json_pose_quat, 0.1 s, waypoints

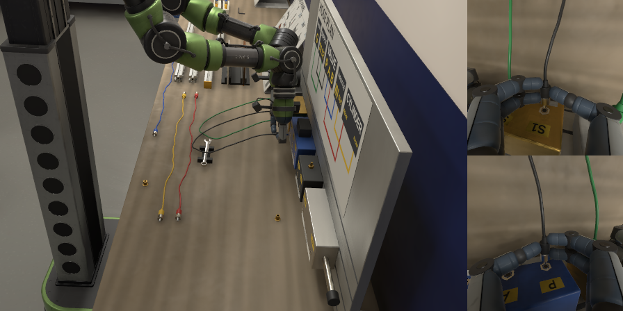R 553 -67 78, 0 25 -97, -8 97 25, 8, tips 0 -14 129, 12 11 130, -12 11 130. L 554 62 77, -1 -25 -97, 7 96 -25, 8, tips 0 14 129, 12 -11 130, -12 -12 131. Base. Camera 389 -1230 826, 3 81 -58, 100 0 5
{"right": {"position": [0.553, -0.067, 0.078], "rotation": [0.003, -0.039, 0.991, 0.125], "gripper": 0.008, "thumb": [0.000, -0.014, 0.129], "index": [0.012, 0.011, 0.130], "middle": [-0.012, 0.011, 0.130]}, "left": {"position": [0.554, 0.062, 0.077], "rotation": [0.002, 0.037, 0.991, -0.127], "gripper": 0.008, "thumb": [0.000, 0.014, 0.129], "index": [0.012, -0.011, 0.130], "middle": [-0.012, -0.012, 0.131]}, "base": [0.000, 0.000, 0.000]}

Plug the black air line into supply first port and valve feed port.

{"right": {"position": [0.560, -0.067, 0.078], "rotation": [0.000, -0.033, 0.991, 0.129], "gripper": 0.000, "thumb": [0.000, -0.008, 0.125], "index": [0.012, 0.006, 0.127], "middle": [-0.012, 0.006, 0.127]}, "left": {"position": [0.561, 0.061, 0.079], "gripper": 0.000, "thumb": [0.000, 0.008, 0.126], "index": [0.012, -0.007, 0.128], "middle": [-0.012, -0.007, 0.129]}}
